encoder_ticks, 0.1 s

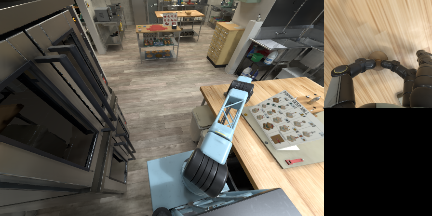R joints 48 77 -8 40 12 51 67, 695 -754 917, 16 -14 -98, -54 -84 3, 11, tips 0 -17 157, 30 108 169, 0 17 160, -30 109 169. Torso joints 645. Base. Camera 15 186 1791, 62 -14 -77, -22 -98 0
2592,2924,1957,2503,2183,2632,2815,11,0,-17,157,30,108,169,0,17,160,-30,109,169,645,0,0,2048

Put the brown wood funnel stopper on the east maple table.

2592,2927,1957,2499,2183,2633,2816,0,0,-16,156,30,108,169,0,14,159,-30,108,169,645,0,0,2048
